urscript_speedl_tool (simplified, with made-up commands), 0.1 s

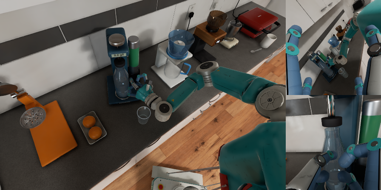R -28 535 419, -65 0 76, 51 75 43, 5, tips 0 1 123, 19 0 91, 0 19 91, -19 0 92. L 46 213 -146, 41 7 91, 90 -18 -39, 126, tips 0 73 123, 73 0 123, 0 -73 123, -73 0 123. Camera 772, 4 85 53, 100 -5 0

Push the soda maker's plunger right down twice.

right: speedl(in_tool([0.097, -0.066, -0.022, -0.18, -0.46, 0.34]), a=5)
right: rq_move(244)
right: set_thumb([0.000, 0.000, 0.000])
right: set_index([0.000, 0.000, 0.000])
right: set_middle([0.000, 0.000, 0.000])
right: set_ring([0.000, 0.000, 0.000])
left: speedl(in_tool([0.000, 0.000, 0.000, 0.00, 0.00, 0.00]), a=5)
left: rq_move(0)
left: set_thumb([0.000, 0.000, 0.000])
left: set_index([0.000, 0.000, 0.000])
left: set_middle([0.000, 0.000, 0.000])
left: set_ring([0.000, 0.000, 0.000])
